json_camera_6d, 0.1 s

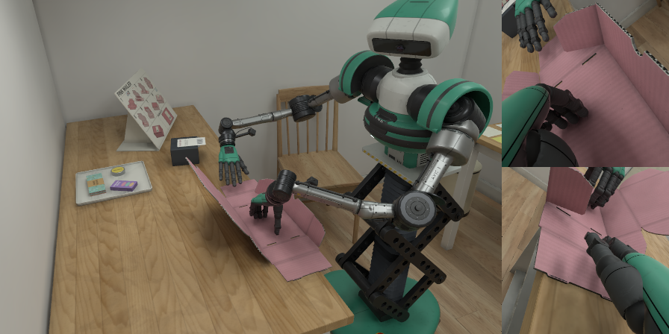R -59 54 1510, 6 97 24, 12 23 -96, 30, tips 55 104 74, 27 143 97, 5 154 102, -18 145 97, -40 124 85. L 59 171 1240, -1 88 47, 41 43 -80, 77, tips 15 0 124, 21 -93 126, 4 -93 125, -13 -93 122, -28 -93 108. Base. Camera 1605, -2 -88 -47
{"right": {"position": [-0.059, 0.054, 1.510], "rotation": [0.990, -0.089, 0.106, 0.125, 0.232, -0.965], "gripper": 0.030, "thumb": [0.055, 0.104, 0.074], "index": [0.027, 0.143, 0.097], "middle": [0.005, 0.154, 0.102], "ring": [-0.018, 0.145, 0.097], "little": [-0.040, 0.124, 0.085]}, "left": {"position": [0.059, 0.171, 1.240], "rotation": [0.913, -0.186, 0.363, 0.408, 0.431, -0.805], "gripper": 0.077, "thumb": [0.015, 0.000, 0.124], "index": [0.021, -0.093, 0.126], "middle": [0.004, -0.093, 0.125], "ring": [-0.013, -0.093, 0.122], "little": [-0.028, -0.093, 0.108]}, "base": [0.000, 0.000, 0.000]}

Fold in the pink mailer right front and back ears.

{"right": {"position": [-0.109, 0.072, 1.500], "rotation": [0.999, -0.048, 0.026, 0.035, 0.200, -0.979], "gripper": 0.029, "thumb": [0.055, 0.104, 0.074], "index": [0.027, 0.143, 0.097], "middle": [0.004, 0.153, 0.102], "ring": [-0.017, 0.144, 0.098], "little": [-0.041, 0.125, 0.083]}, "left": {"position": [0.060, 0.184, 1.245], "rotation": [0.909, -0.201, 0.365, 0.417, 0.421, -0.806], "gripper": 0.063, "thumb": [0.019, -0.010, 0.125], "index": [0.021, -0.093, 0.125], "middle": [0.002, -0.089, 0.126], "ring": [-0.013, -0.093, 0.122], "little": [-0.028, -0.094, 0.107]}, "base": [0.000, 0.000, 0.000]}
